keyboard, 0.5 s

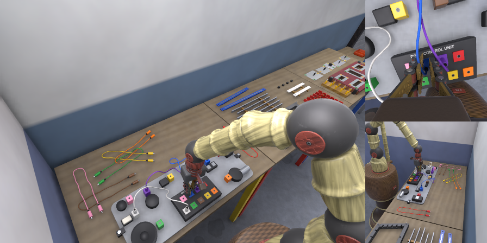R 86 863 452, 0 100 1, 91 0 41, 12. Base. Camera 1755, 4 70 71, 100 -6 0

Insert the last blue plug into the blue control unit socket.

> a1 r7 w2 z10
